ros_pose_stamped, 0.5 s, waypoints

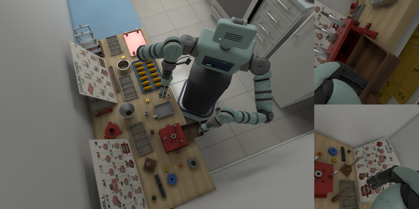R 518 -218 358, 0 0 -100, 100 0 0, 81, tips 13 -10 103, 18 89 104, 3 90 105. L 554 62 27, 18 11 -98, -60 80 -2, 25, tips 13 -18 104, 18 -56 106, 4 -56 105. Base. Camera 875 -104 1047, -35 -17 -92, -37 93 -3
right_pose: {position: {x: 0.5176, y: -0.2177, z: 0.3575}, orientation: {x: -0.707, y: -0.707, z: 0.001, w: 0.001}}
right_gripper: {position: 0.0806}
right_thumb: {thumb_x: 0.0126, thumb_y: -0.0103, thumb_z: 0.1033}
right_index: {index_x: 0.0178, index_y: 0.0890, index_z: 0.1043}
right_middle: {middle_x: 0.0034, middle_y: 0.0896, middle_z: 0.1053}
left_pose: {position: {x: 0.5541, y: 0.0624, z: 0.0270}, orientation: {x: -0.315, y: 0.943, z: 0.023, w: 0.102}}
left_gripper: {position: 0.0255}
left_thumb: {thumb_x: 0.0128, thumb_y: -0.0179, thumb_z: 0.1043}
left_index: {index_x: 0.0175, index_y: -0.0557, index_z: 0.1057}
left_middle: {middle_x: 0.0038, middle_y: -0.0562, middle_z: 0.1046}
base: {forward: 0.0000, left: 0.0000, turn_left: 0.000}

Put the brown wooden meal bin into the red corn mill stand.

right_pose: {position: {x: 0.5167, y: -0.2179, z: 0.3579}, orientation: {x: -0.707, y: -0.707, z: 0.002, w: 0.000}}
left_pose: {position: {x: 0.5611, y: 0.0607, z: 0.0274}, orientation: {x: -0.316, y: 0.943, z: 0.022, w: 0.103}}
left_gripper: {position: 0.0105}
left_thumb: {thumb_x: 0.0140, thumb_y: -0.0342, thumb_z: 0.1004}
left_index: {index_x: 0.0167, index_y: -0.0434, index_z: 0.1015}
left_middle: {middle_x: 0.0032, middle_y: -0.0503, middle_z: 0.1029}
base: {forward: 0.0001, left: 0.0000, turn_left: 0.000}
